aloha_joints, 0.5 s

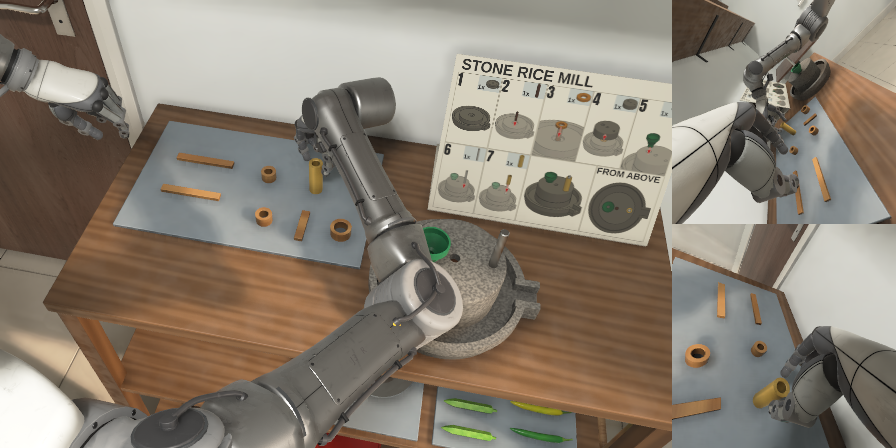R joints 59 37 -40 81 74 -70 -17, 762 -134 87, 0 -1 -100, 51 86 -1, 22, tips 14 24 134, 16 78 136, 7 47 80, -11 44 71. L joints 76 80 -70 126 100 -34 -20, 593 172 218, 26 -16 -95, -21 95 -22, 18, tips 15 -26 134, 17 -75 135, 7 -47 80, -11 -44 72. Torso joints 642. Camera -24 -406 934, 60 17 -78, 31 -95 2
[1.320, 1.393, -1.213, 2.197, 1.752, -0.592, -0.354, 0.18, 0.015, -0.026, 0.134, 0.017, -0.075, 0.135, 0.007, -0.047, 0.080, -0.011, -0.044, 0.072, 1.025, 0.637, -0.702, 1.407, 1.293, -1.226, -0.292, 0.21, 0.014, 0.024, 0.134, 0.016, 0.078, 0.136, 0.007, 0.047, 0.080, -0.011, 0.044, 0.071, 0.642]

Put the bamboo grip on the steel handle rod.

[1.320, 1.394, -1.213, 2.197, 1.752, -0.592, -0.353, 0.18, 0.014, -0.026, 0.134, 0.016, -0.076, 0.136, 0.007, -0.047, 0.081, -0.011, -0.044, 0.072, 1.010, 0.631, -0.707, 1.399, 1.283, -1.209, -0.302, 0.08, 0.016, 0.032, 0.134, 0.017, 0.068, 0.136, 0.007, 0.047, 0.080, -0.011, 0.044, 0.071, 0.642]
